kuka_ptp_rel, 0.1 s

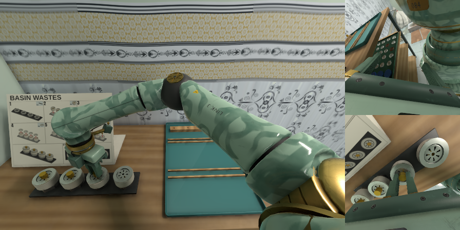R joints 110 15 -111 77 127 -88 149, 569 -73 78, 1 0 -100, -90 -44 0, 19. L joints 6 20 -21 118 -137 112 -156, 272 37 -18, -35 -82 -45, -53 57 -63, 110. Torso joints 250. Base. Head -43 33. Camera 169 -61 505, 61 -57 -54, -68 -73 0

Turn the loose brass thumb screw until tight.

R: GRIP(10.7)
